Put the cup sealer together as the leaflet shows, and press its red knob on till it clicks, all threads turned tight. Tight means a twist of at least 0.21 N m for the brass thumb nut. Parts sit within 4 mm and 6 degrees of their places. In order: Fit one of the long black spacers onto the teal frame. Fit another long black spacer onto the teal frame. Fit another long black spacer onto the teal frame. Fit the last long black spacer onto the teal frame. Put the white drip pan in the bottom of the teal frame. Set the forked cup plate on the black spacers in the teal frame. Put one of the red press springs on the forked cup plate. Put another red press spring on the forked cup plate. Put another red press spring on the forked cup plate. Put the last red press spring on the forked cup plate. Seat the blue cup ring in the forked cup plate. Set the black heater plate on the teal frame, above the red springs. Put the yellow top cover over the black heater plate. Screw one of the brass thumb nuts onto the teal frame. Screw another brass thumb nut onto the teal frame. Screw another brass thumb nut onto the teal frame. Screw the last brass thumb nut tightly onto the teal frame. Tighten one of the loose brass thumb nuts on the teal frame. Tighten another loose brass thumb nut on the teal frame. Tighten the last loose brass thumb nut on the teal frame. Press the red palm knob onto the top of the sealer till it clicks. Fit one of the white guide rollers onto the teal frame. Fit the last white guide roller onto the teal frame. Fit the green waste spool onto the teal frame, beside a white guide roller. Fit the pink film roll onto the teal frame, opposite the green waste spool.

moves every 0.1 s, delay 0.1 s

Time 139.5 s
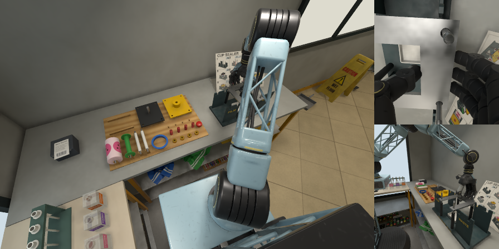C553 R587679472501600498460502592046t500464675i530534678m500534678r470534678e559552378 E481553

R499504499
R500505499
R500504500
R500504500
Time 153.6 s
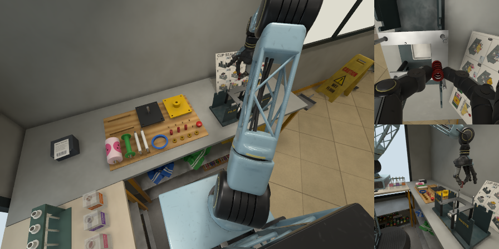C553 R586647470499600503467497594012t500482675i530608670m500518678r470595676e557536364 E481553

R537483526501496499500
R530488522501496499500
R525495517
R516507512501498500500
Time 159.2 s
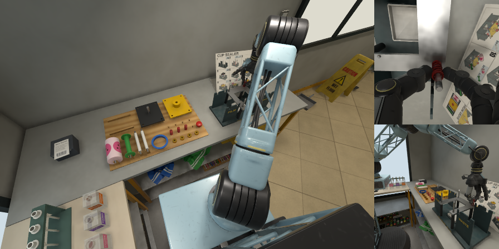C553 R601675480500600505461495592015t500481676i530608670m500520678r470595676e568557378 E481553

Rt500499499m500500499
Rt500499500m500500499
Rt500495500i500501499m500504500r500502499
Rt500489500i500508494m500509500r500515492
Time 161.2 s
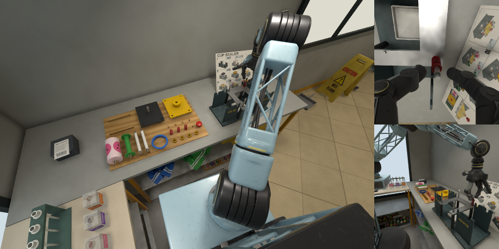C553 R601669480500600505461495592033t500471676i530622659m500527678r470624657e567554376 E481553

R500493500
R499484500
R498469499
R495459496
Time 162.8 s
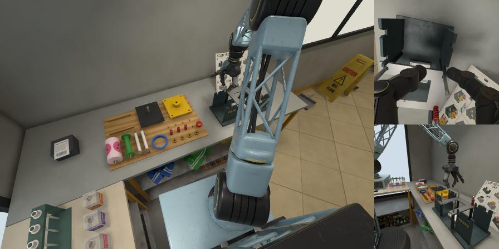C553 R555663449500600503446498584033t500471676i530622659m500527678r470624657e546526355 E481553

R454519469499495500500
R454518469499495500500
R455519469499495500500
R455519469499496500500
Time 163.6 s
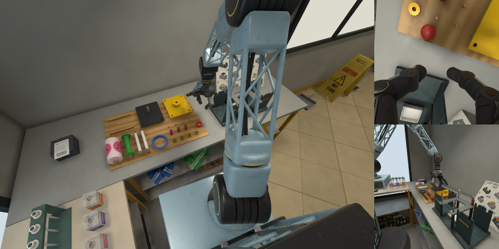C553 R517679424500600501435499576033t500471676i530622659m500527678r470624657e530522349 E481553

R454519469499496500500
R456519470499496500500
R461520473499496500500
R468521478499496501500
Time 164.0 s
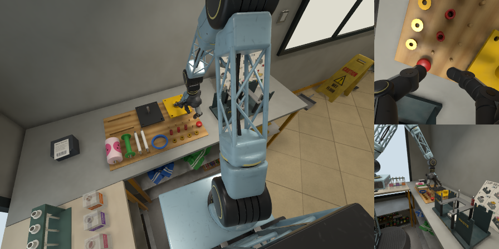C553 R500687411501600500431500572033t500471676i530622659m500527678r470624657e520523350 E481553

R480525486
R490527493
R497523497500500500500
R500514499
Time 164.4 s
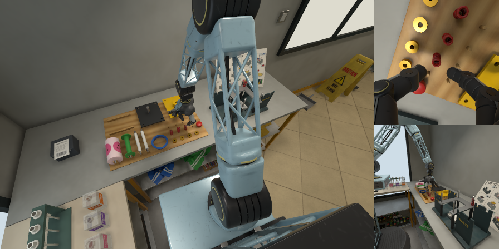C553 R494698407500600500429500571033t500471676i530622659m500527678r470624657e515528355 E481553

R501506500
hold
R500500500
hold
R500500500
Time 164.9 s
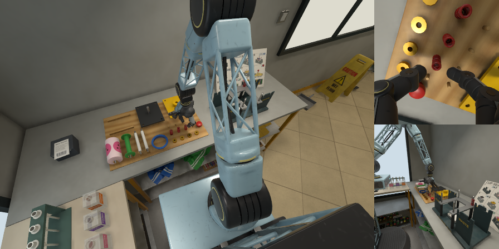C553 R494699407500600500429500571033t500471676i530622659m500527678r470624657e514529356 E481553

R500505500
R500510500
R500516500
R500518500
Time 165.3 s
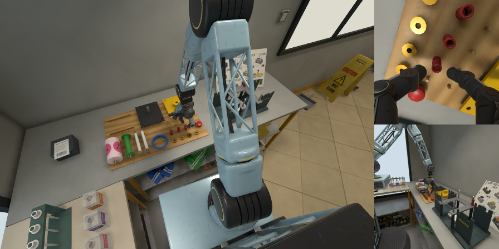C553 R494703407500600500429500571033t500471676i530622659m500527678r470624657e514531359 E481553

R500516500
R501511499
hold
hold
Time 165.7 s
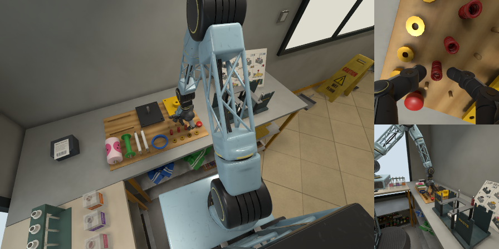C553 R494708407500600500429500571033t500471676i530622659m500527678r470624657e512534362 E481553

hold
R500500500t500503500i500502498m500497500
Rt500504500m500496500
Rt500504500m500496500
Rt500504500i500503497m500496500
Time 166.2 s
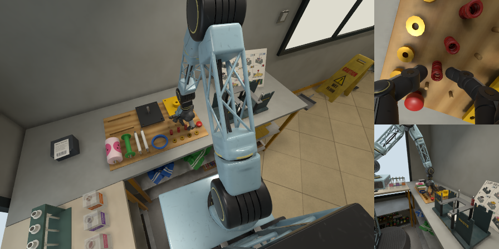C553 R494708407500600500429500571027t500474676i530621660m500524678r470624657e512534362 E481553

Rt500504500m500496500
Rt500504500m500496500
Rt500504500m500496500
Rt500504500m500496500
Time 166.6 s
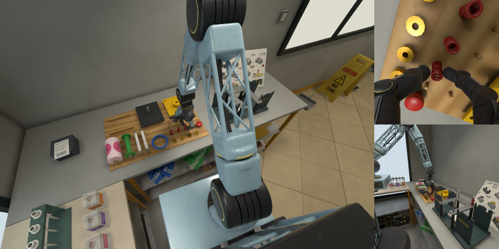C553 R494708407500600500429500571018t500478676i530621660m500520678r470624657e512534362 E481553

Rt500504500m500496500
Rt500501499m500497499
Rt500506498i500501499m500490496r500496504
Rt500510496i500497502m500483493r500493506
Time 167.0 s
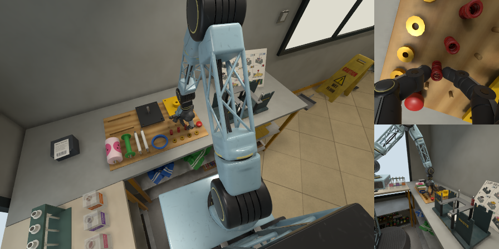C553 R494708407500600500429500571015t500480675i530621661m500518678r470624658e512534362 E481553

Rt500512495i500494505m500481492r500493506
Rt500513495i500493505m500481492r500492506
Ri500495503r500492506
Ri500496503r500492506
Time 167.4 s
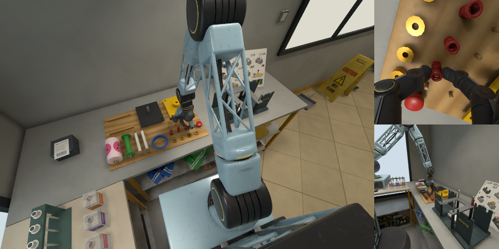C553 R494708407500600500429500571013t500481675i530611668m500517677r470614666e512534362 E481553

Ri500493504r500492505
R500496500i500493504r500492505
R500490500i500496502r500494504
R501479501i500495502r500493504
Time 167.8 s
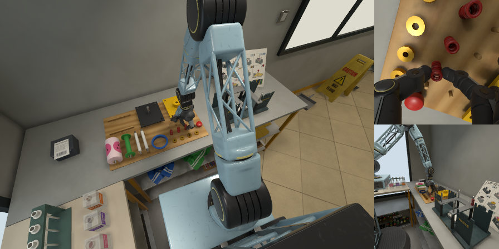C553 R494706407500600500429500571013t500481675i530604672m500517677r470605672e513533361 E481553

R502467502i500495503r500496502
R508462506500501500500i500494503r500498501
R517464514500502500500i500495502r500498501
R528469523500504500500
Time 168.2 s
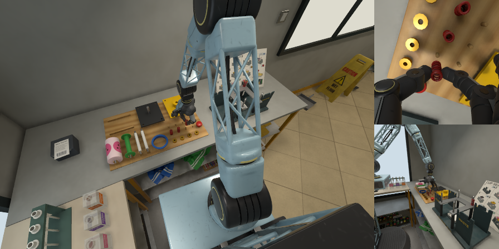C553 R497692410500600500430500572013t500481675i530598675m500517677r470601674e518525353 E481553

R536472529500505500500i500497501
R539472531500506500500
R540472532500506500500
R540472532500506500500
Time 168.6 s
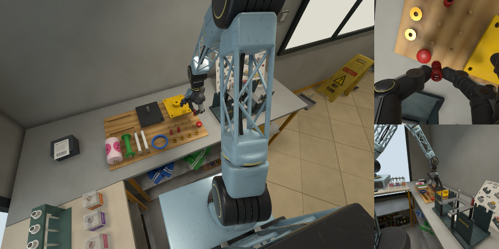C553 R513680422500600501436499577013t500481675i530595676m500517677r470599675e528522350 E481553

R540473532500506500500
R539473532500505499500
R539473531500505499500
R539473531500506500500
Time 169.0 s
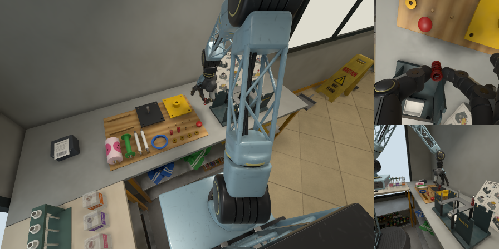C553 R529669435500600500442500582013t500481675i530595676m500517677r470599675e535522350 E481553

R540472532501506500500
R541472532501506500500
R539472531501505500500
R539473531500506499500
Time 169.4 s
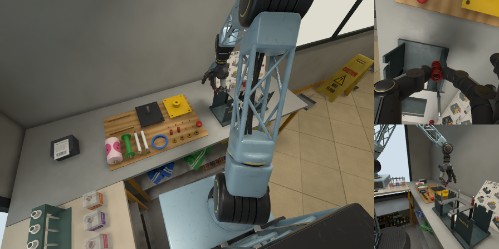C553 R546657448499600501449499586013t500481675i530595676m500517677r470599675e541524352 E481553

R540473532500506499500
R538474531500505500500
R537474529501505500500
R533479526501505500500
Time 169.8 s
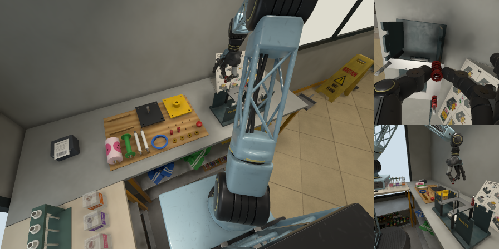C553 R561646461500600501456499590013t500481675i530595676m500517677r470599675e546528357 E481553

R526485522501504499500
R519496516
R512509509500502500500
R506516504
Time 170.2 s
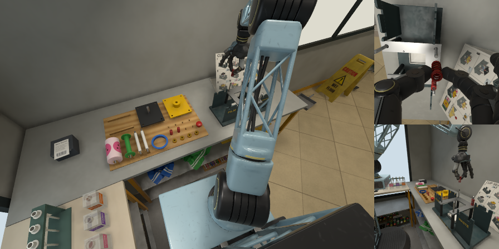C553 R570644468500600501460499592013t500481675i530595676m500517677r470599675e550532362 E481553

R502516502
R500509500
R500504499
hold
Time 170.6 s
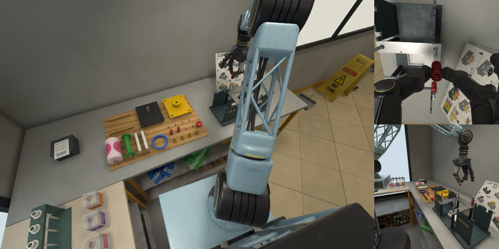C553 R571648468500600501460499592013t500481675i530595676m500517677r470599675e551534363 E481553

hold
hold
R500501500501500500500
R500503500
R499505499
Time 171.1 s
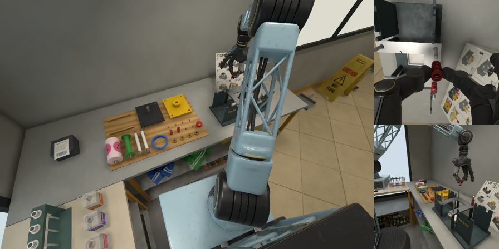C553 R571649468500600502460498592013t500481675i530595676m500517677r470599675e551534363 E481553

R499506499
R499506499
R500506499501500500500
R500506499
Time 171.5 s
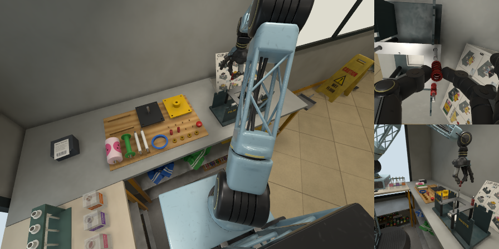C553 R570651468500600502460498592013t500481675i530595676m500517677r470599675e551534363 E481553

R500506499
R499506499
R499506499
R499504499
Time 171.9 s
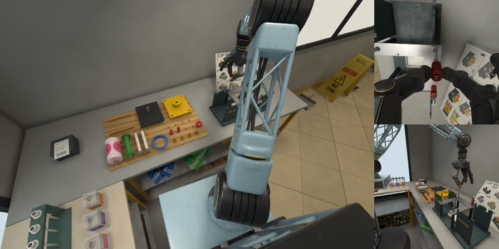C553 R570654467500600503460497592013t500481675i530595676m500517677r470599675e551535364 E481553

R500503500
R500503500
R500503500501500501500
R500503500
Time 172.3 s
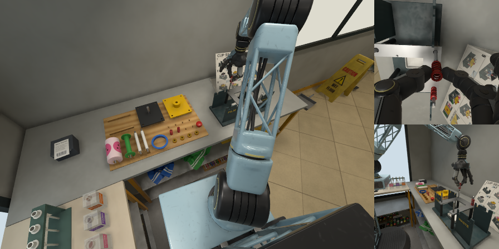C553 R570655467500600503460497592013t500481675i530595676m500517677r470599675e551535364 E481553

R501503500
R500503500
R499503500
R500503499
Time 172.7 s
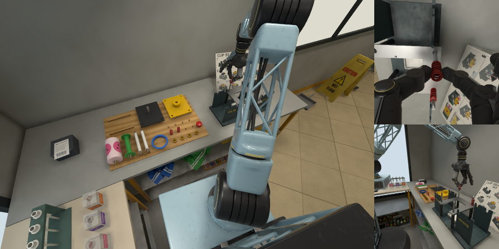C553 R570657467499600504461496592013t500481675i530595676m500517677r470599675e551535364 E481553

R500503499
R500504500
R500505500
R500506500
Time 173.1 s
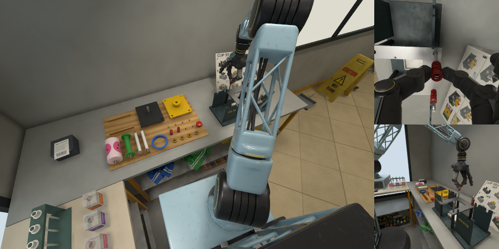C553 R570658467499600504460496592013t500481675i530595676m500517677r470599675e551536365 E481553

R500505500
R500504500
hold
R500501500
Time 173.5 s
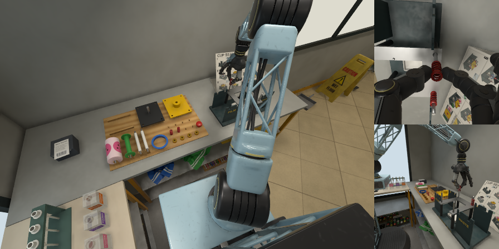C553 R570661467499600504460496592013t500481675i530595676m500517677r470599675e552537366 E481553

hold
hold
R500507500
R500516500
R500527499
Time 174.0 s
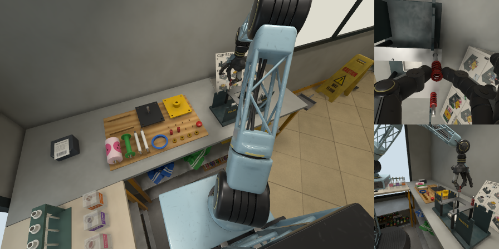C553 R570664468499600504460496592013t500481675i530595676m500517677r470599675e552538367 E481553

R500531499
R500526499
R499517500500500499500
R499507500
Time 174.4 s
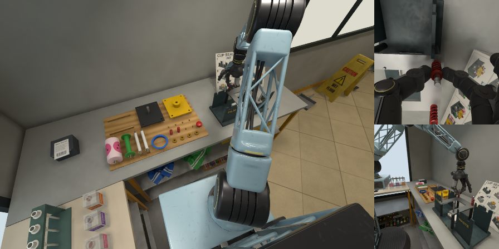C553 R570674467499600503461497592013t500481675i530595676m500517677r470599675e552542370 E481553

hold
hold
Rt500506498m500490497
Rt500499500m500499500
Rm500501500
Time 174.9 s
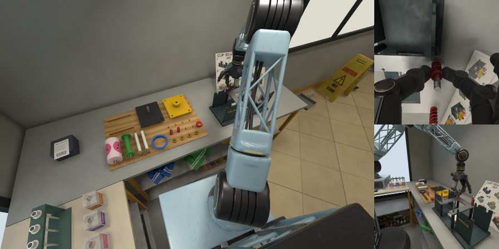C553 R570675467500600503460497592013t500481675i530595676m500517678r470599675e552542371 E481553

hold
Rt500499500
Rm500501500
Rt500495500i500502499m500505500r500502499
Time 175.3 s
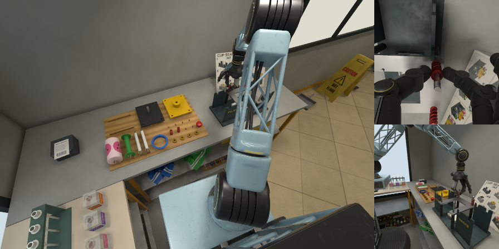C553 R570675467500600503460497592017t500479675i530595676m500519678r470599675e552542371 E481553

Rt500491500i500515492m500508500r500513492
Rt500493500i500520489r500515490
Ri500520488m500504500r500515490
Ri500515489r500514489
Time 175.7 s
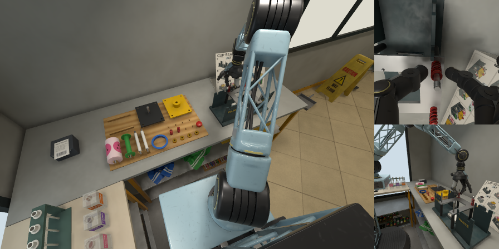C553 R570675467500600503460497592031t500472675i530611668m500526678r470611667e552542371 E481553

Ri500510492r500511492
Rr500507494
Ri500505496
hold
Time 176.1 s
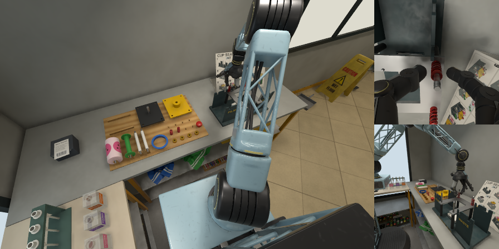C553 R570675467500600503460497592033t500471675i530623659m500527678r470623658e552542371 E481553

Rr500501499
R500496500i500502498
R500489500
R500485500
R500485500
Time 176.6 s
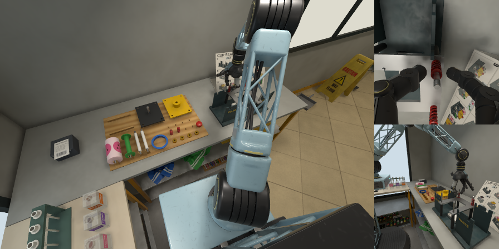C553 R570672467500600503460497592033t500471675i530623659m500527678r470624657e552540369 E481553

R500490500
Ri500503497
hold
hold
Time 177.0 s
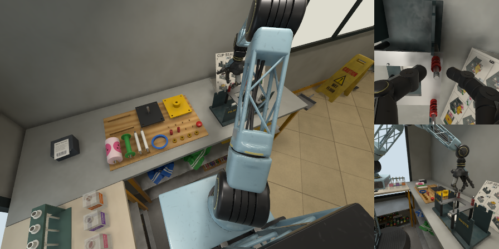C553 R570668467500600503460497592033t500471675i530623659m500527678r470624657e552539368 E481553

R500493500
R500485499
R497474497500499500500
R491470493
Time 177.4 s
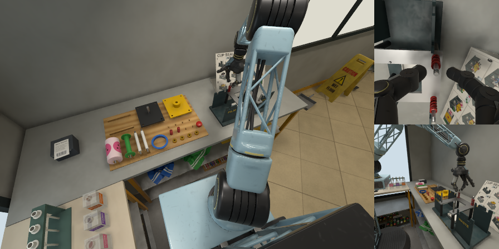C553 R570663467500600503460497592033t500471675i530622659m500527678r470624657e551537366 E481553

R481477487500498500500
R472490479499497500500
R463504473499495500500
R458513470499494500500
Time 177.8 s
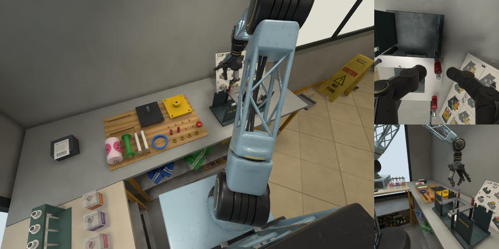C553 R559658459500600503456497590033t500471675i530622659m500527678r470624657e546530359 E481553

R456517468499494500500
R456518467499495500500
R456517467499495500500
R456517467499494500500
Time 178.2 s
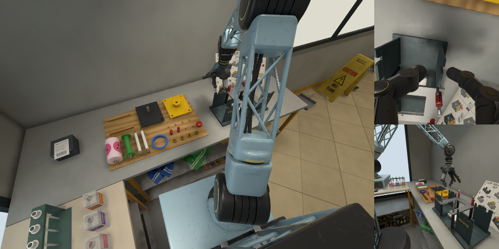C553 R541665446500600502449498586033t500471675i530622659m500527678r470624657e539525354 E481553

R455517468499494500500
R456518467499495500500
R456517467500495500500
R456517467500494500500
